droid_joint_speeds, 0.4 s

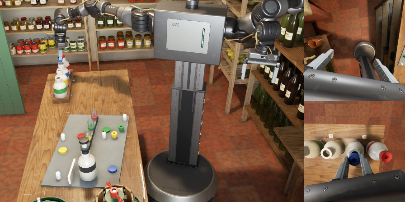R joints 88 122 -117 51 -59 20 79, -81 -862 207, 9 -12 -99, -81 -59 0, 30. L joints -30 137 47 119 -73 37 156, 430 343 504, 0 0 -100, 0 -100 0, 110. Torso joints 882. Base. Camera 1708 202 1187, -81 -20 -55, -24 97 1

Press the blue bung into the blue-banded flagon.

[0.11, -0.03, -0.12, -0.06, 0.05, 0.00, -0.01, 0.85, 0.00, 0.00, 0.00, 0.00, 0.00, 0.00, 0.00, 0.00, 0.000, 0.000, 0.000, 0.000]
